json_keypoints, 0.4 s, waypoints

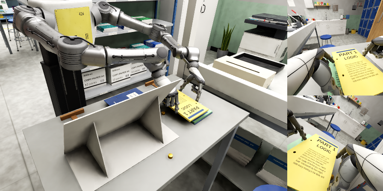R 754 15 56, 2 7 -100, 95 -30 0, 68, tips 9 -8 133, 17 105 136, 7 47 81, -11 43 72. L 790 169 56, -11 -52 -85, -98 18 2, 68, tips 9 8 133, 17 -105 136, 6 -47 81, -11 -43 71. Base. Camera 1054 -636 565, -48 69 -55, 81 59 4
{"right": {"points": [751.1, 6.7, 176.2, 711.5, 28.1, 56.6, 795.5, 1.9, 56.4], "thumb": [9.1, -7.9, 132.6], "index": [16.6, 105.1, 136.0], "middle": [6.5, 47.2, 80.6], "ring": [-10.9, 43.4, 71.5]}, "left": {"points": [804.1, 230.7, 157.9, 747.2, 176.5, 57.1, 833.7, 160.5, 55.2], "thumb": [9.1, 8.1, 133.1], "index": [16.6, -105.1, 135.6], "middle": [6.5, -47.2, 80.6], "ring": [-10.9, -43.5, 71.5]}, "base": [0.0, 0.0, 0.000]}

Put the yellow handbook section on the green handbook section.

{"right": {"points": [760.3, 36.8, 175.5, 722.5, 58.5, 55.7, 804.5, 32.8, 56.0], "thumb": [9.5, -6.0, 133.0], "index": [18.6, 104.1, 137.0], "middle": [6.3, 46.9, 81.1], "ring": [-10.9, 43.4, 71.7]}, "left": {"points": [812.2, 250.2, 156.6, 761.2, 194.3, 56.4, 833.8, 180.3, 54.6], "thumb": [9.5, 5.0, 133.3], "index": [20.6, -97.8, 137.4], "middle": [6.2, -46.9, 81.1], "ring": [-10.3, -43.2, 71.3]}, "base": [-0.9, -0.3, 0.001]}
